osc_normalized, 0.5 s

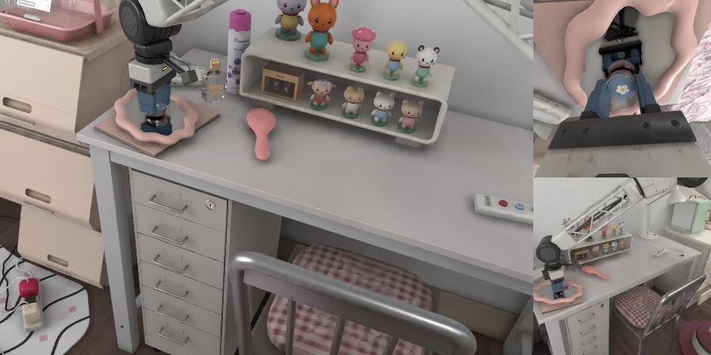R 1065 330 51, 0 0 -100, -64 77 0, 41. Camera 75 593 618, 70 -39 -60, -44 -90 8

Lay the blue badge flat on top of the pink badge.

[0.000, 0.000, 0.000, 0.000, 0.000, 0.000, -0.41]
